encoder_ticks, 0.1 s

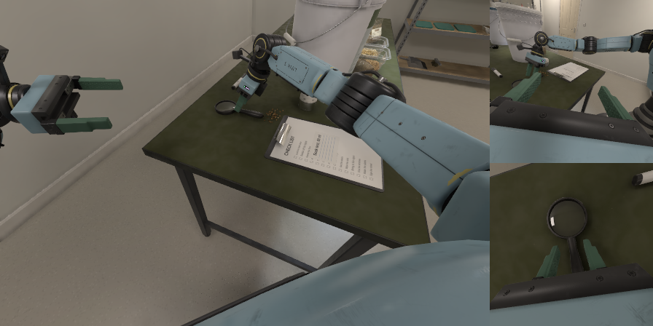R joints 73 23 -58 43 -106 74 -33, 673 -236 37, 29 30 -91, 71 -70 0, 46. L joints 51 24 -23 76 -61 87 -68, 506 95 212, -16 -98 -10, -98 17 -10, 110. Torso joints 149. Camera 94 -28 418, 62 -24 -75, -36 -93 0
2881,2315,1392,2538,843,2893,1677,46,2627,2319,1787,2910,1352,3036,1273,110,149

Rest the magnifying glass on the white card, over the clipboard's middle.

2875,2299,1389,2506,841,2873,1666,46,2627,2319,1787,2909,1352,3036,1273,110,149
